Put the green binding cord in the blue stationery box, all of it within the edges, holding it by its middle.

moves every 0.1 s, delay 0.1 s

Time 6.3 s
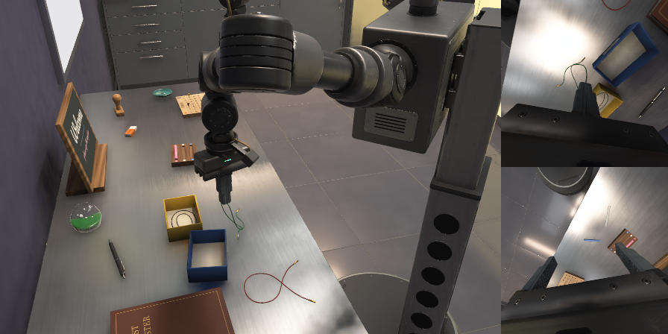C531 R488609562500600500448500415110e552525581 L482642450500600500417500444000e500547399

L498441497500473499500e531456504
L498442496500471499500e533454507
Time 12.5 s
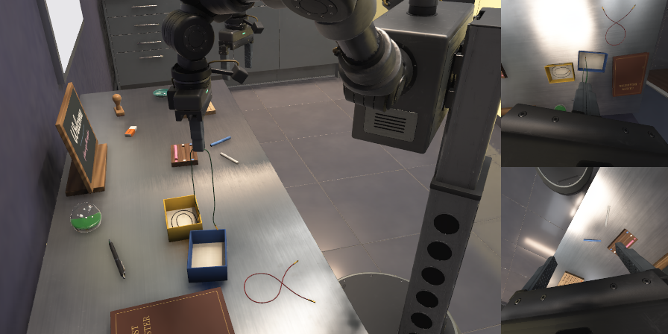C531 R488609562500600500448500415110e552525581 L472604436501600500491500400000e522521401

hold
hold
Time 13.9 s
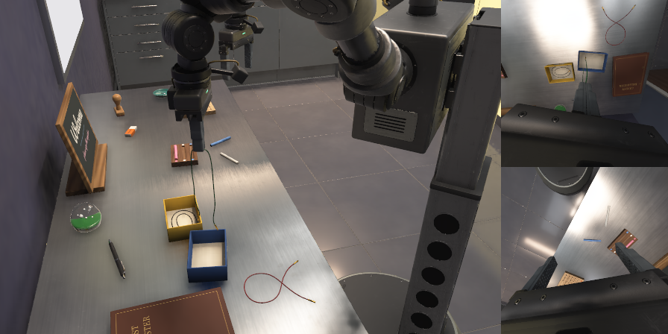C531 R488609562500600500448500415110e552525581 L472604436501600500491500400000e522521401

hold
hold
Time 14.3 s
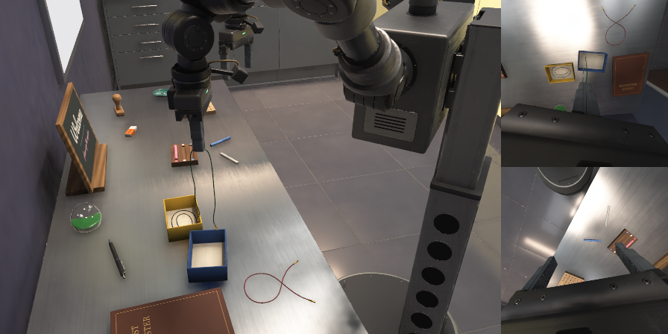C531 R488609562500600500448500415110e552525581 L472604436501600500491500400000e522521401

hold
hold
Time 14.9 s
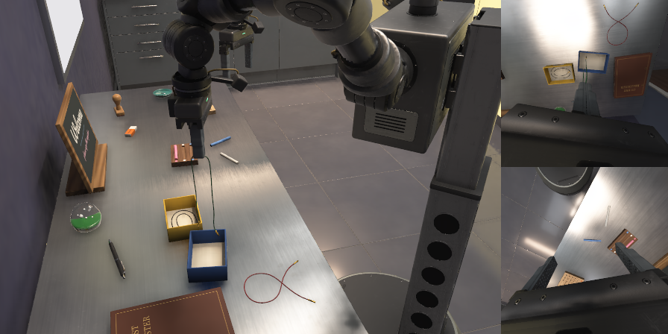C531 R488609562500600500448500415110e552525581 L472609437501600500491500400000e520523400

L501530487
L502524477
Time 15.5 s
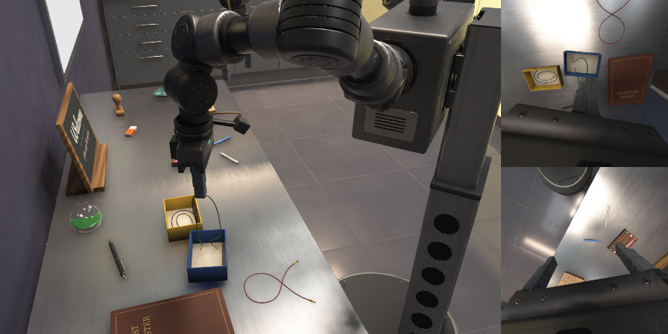C531 R488609562500600500448500415110e552525581 L473625425500600500491500400000e520535391

L502522479
L501518484
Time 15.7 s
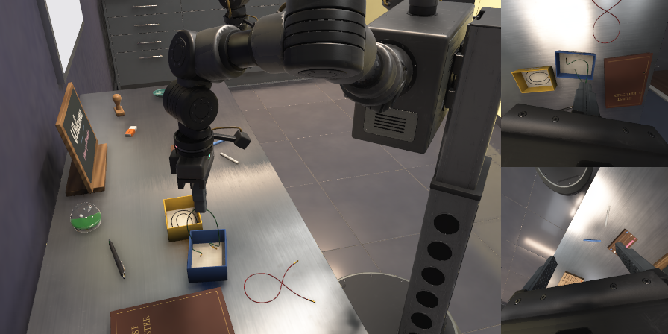C531 R488609562500600500448500415110e552525581 L473629419500600500491500400000e522538389

L501511491
hold
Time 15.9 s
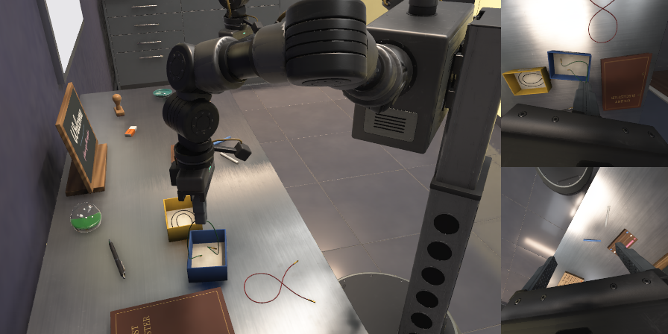C531 R488609562500600500448500415110e552525581 L473633417500600500491500400000e522540387

hold
hold
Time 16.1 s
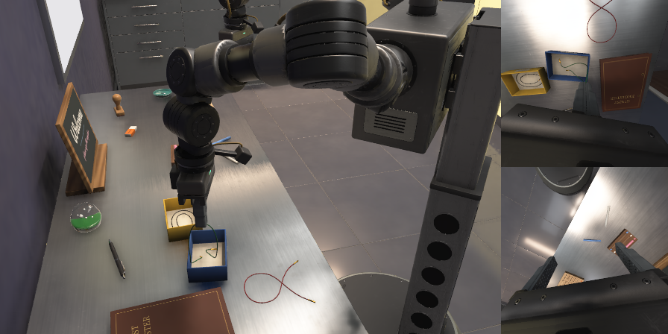C531 R488609562500600500448500415110e552525581 L473633416500600500491500400000e522541387

hold
hold
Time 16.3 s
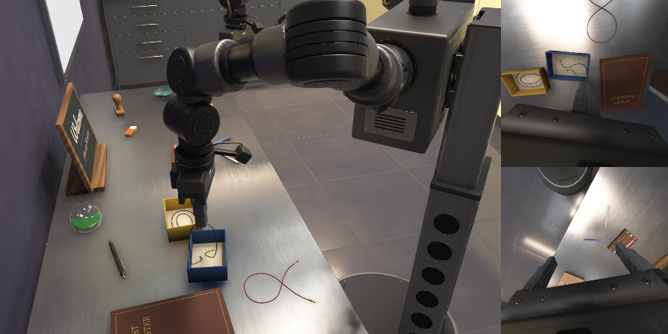C531 R488609562500600500448500415110e552525581 L473633416500600500491500400000e522541387

hold
hold
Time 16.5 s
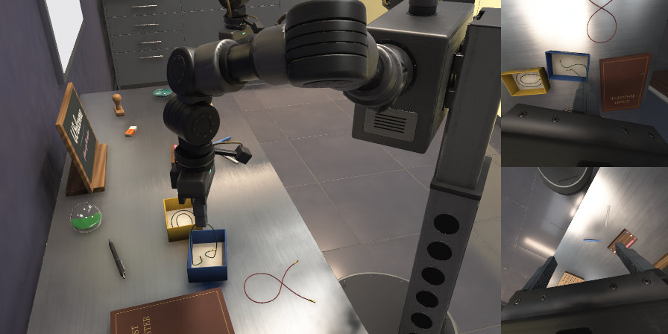C531 R488609562500600500448500415110e552525581 L473633416500600500491500400000e522541387

hold
hold
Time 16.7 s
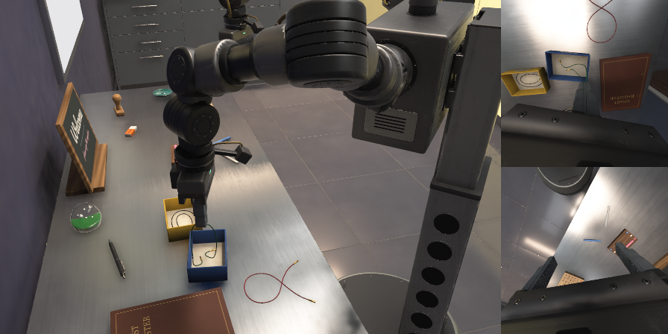C531 R488609562500600500448500415110e552525581 L473633416500600500491500400000e522541387

hold
hold
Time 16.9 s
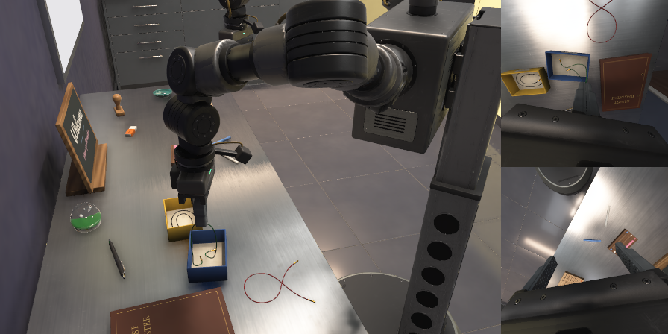C531 R488609562500600500448500415110e552525581 L473633416500600500491500400000e522541387

hold
hold
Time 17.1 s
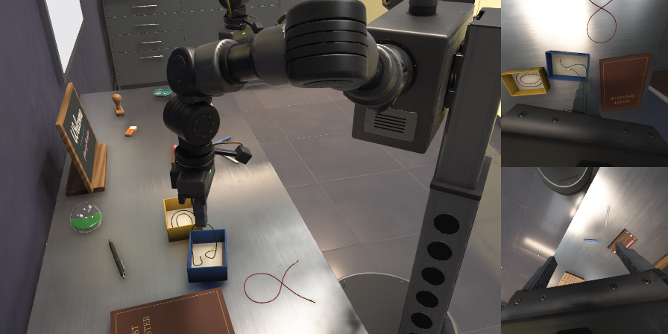C531 R488609562500600500448500415110e552525581 L473633416500600500491500400000e522541387

hold
hold
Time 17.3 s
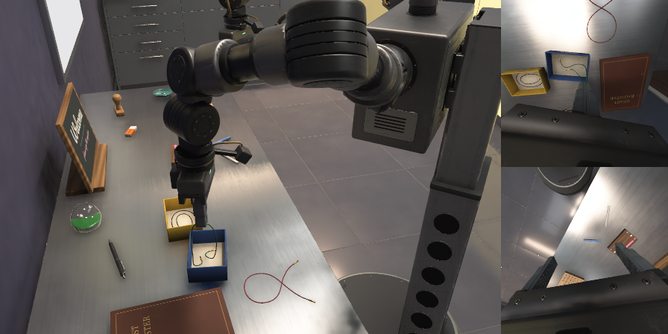C531 R488609562500600500448500415110e552525581 L473633416500600500491500400000e522541387

hold
hold
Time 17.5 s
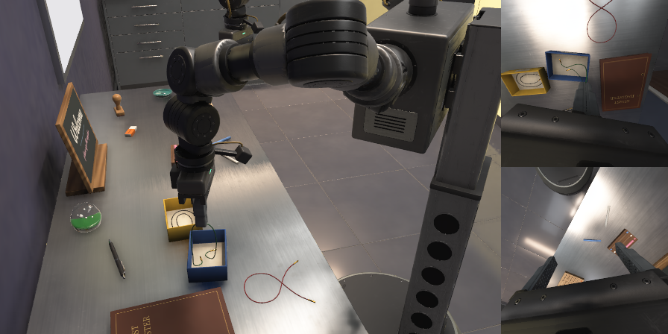C531 R488609562500600500448500415110e552525581 L473633416500600500491500400000e522541387

hold
L500511504
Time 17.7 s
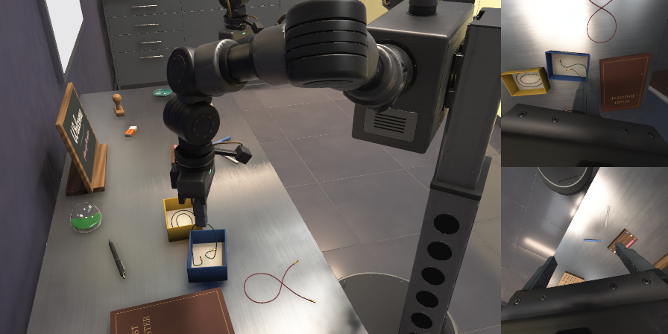C531 R488609562500600500448500415110e552525581 L473633416500600500491500400000e522541387

L500522508
L500531511
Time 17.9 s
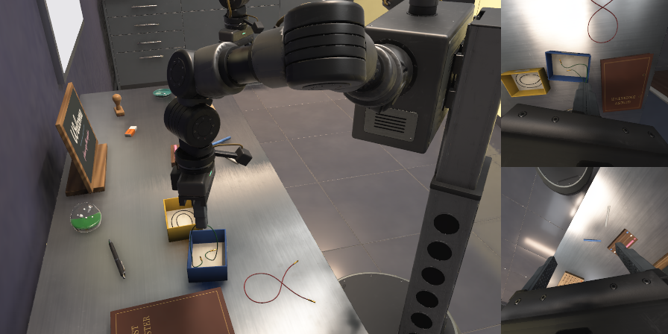C531 R488609562500600500448500415110e552525581 L473636417500600500491500400000e522542387

L500533513
L500533515
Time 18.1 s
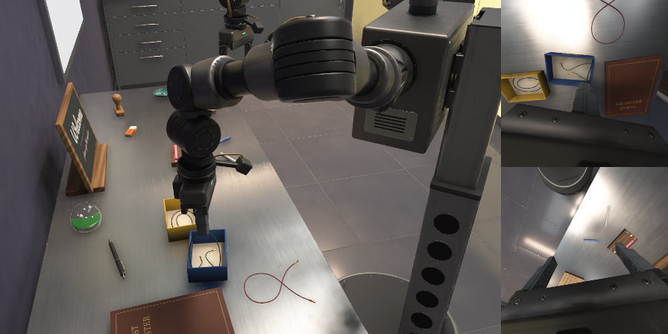C531 R488609562500600500448500415110e552525581 L473642419500600500491500400000e518546386

L500532516
L500530517
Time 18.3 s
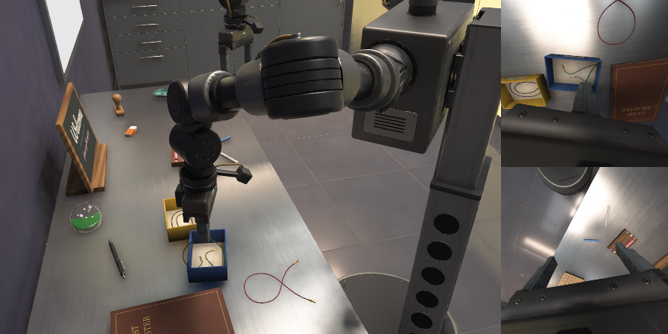C531 R488609562500600500448500415110e552525581 L473649422500600500491500400000e515551386

L499527518
L499525518
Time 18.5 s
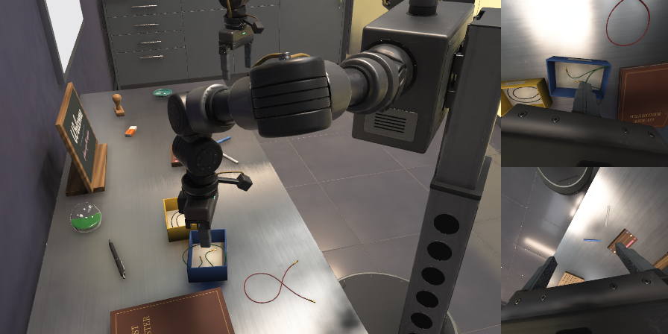C531 R488609562500600500448500415110e552525581 L473655426500600500491500400000e511558386

L499523518e486533502
L499520517e487530504
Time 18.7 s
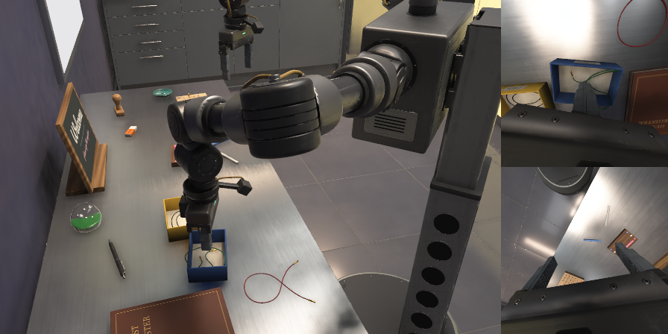C531 R488609562500600500448500415110e552525581 L473660429500600500491500400000e508565386

L500517515e490530503
L500510509e495522501
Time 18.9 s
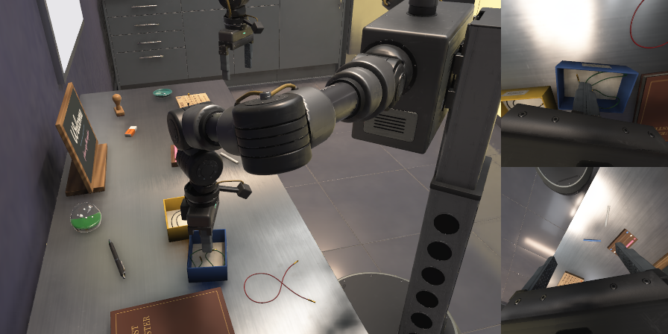C531 R488610562500600500448500415110e552525581 L472664433500600500491500400000e505571387

Le498508501
hold
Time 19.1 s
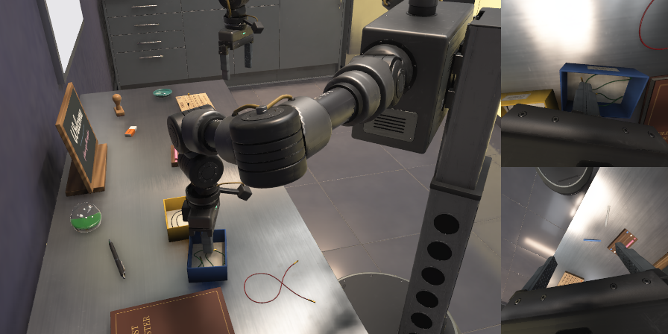C531 R488609562500600500448500415110e552525581 L472666434500600500491500400000e504576387

hold
hold
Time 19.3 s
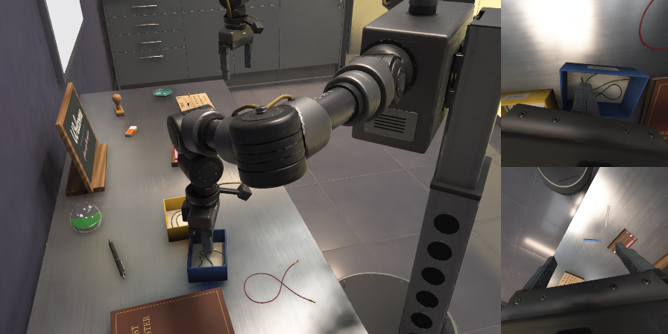C531 R488609562500600500448500415110e552525581 L472666434500600500491500400000e504576388

hold
hold
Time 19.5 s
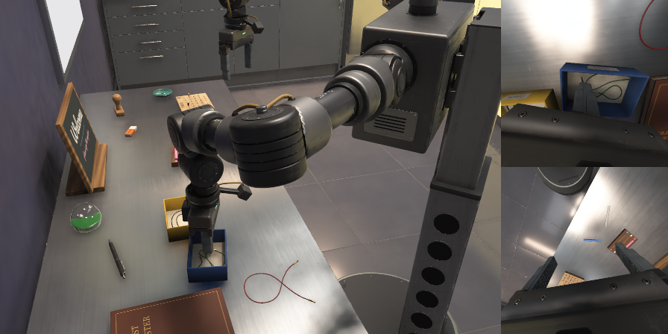C531 R488609562500600500448500415110e552525581 L472666434500600500491500400000e504576387

hold
hold
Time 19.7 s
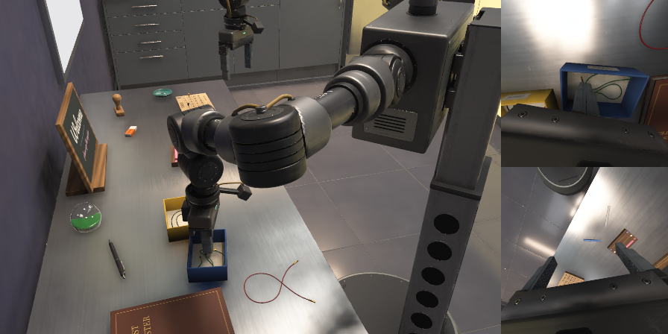C531 R488609562500600500448500415110e552525581 L472666434500600500491500400000e504576387

hold
hold
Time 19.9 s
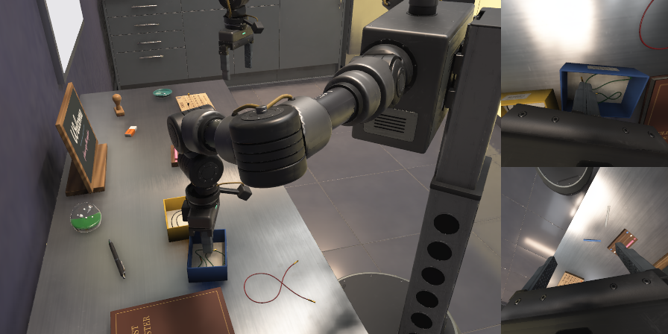C531 R488609562500600500448500415110e552525581 L472666434500600500491500400000e504576387

hold
hold
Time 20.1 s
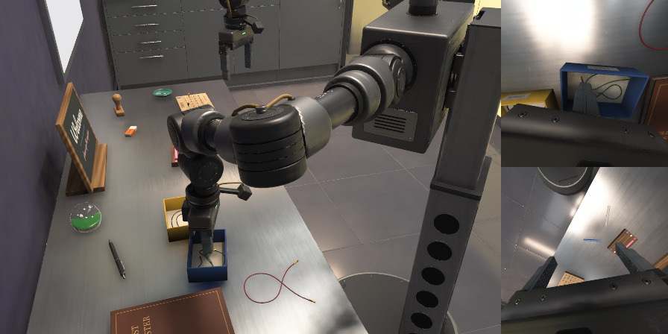C531 R488609562500600500448500415110e552525581 L472666434500600500491500400000e504576388

hold
hold
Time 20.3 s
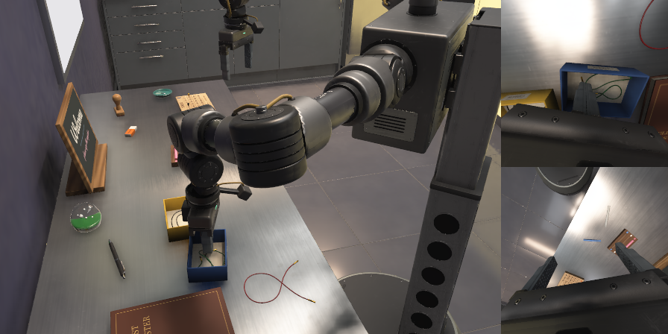C531 R488609562500600500448500415110e552525581 L472666434500600500491500400000e504576388

L500500500500500500514
hold
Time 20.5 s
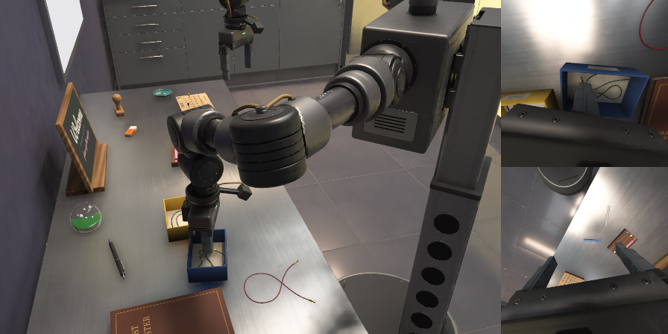C531 R488609562500600500448500415110e552525581 L472666434500600500491500400000e504576388

hold
hold
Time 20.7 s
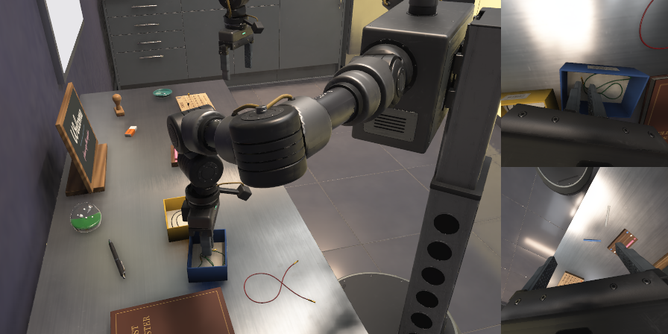C531 R488609562500600500448500415110e552525581 L472666434500600500491500400014e504576388

L501497501
L501489501e499481503
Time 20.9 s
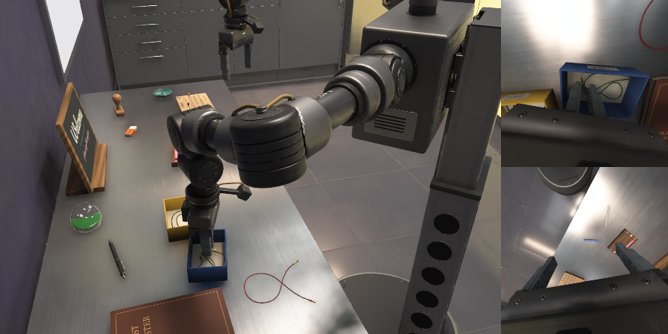C531 R488609562500600500448500415110e552525581 L472666434500600500491500400014e504576388

L503478501e500461506
L507466503e504445508
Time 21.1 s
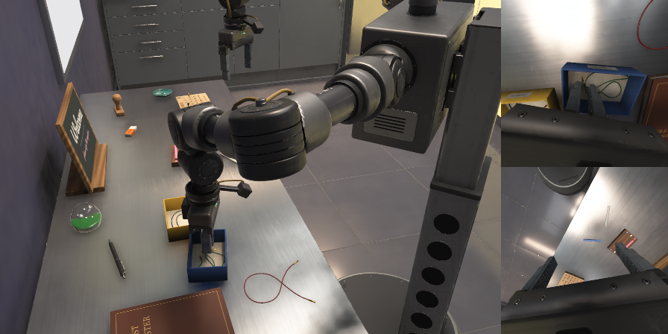C531 R488609562500600500448500415110e552525581 L472663434500600500491500400014e504574388

L513457505500500500540e511445506
L521454507501500500540e518454503
